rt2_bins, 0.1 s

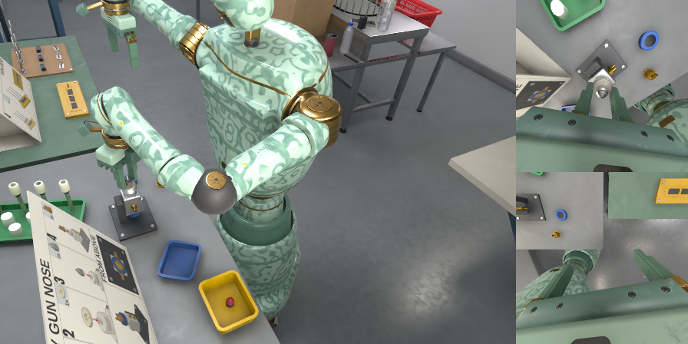R 299 -311 314, 0 1 -100, 0 -100 -1, 110. L 463 -16 145, 0 0 -100, -93 -38 0, 30. Base. Camera 719 691 821, -53 -53 -66, -75 65 9

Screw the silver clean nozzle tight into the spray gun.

0 128 128 128 128 128 128 0 128 128 128 128 128 169 184 128 128 128
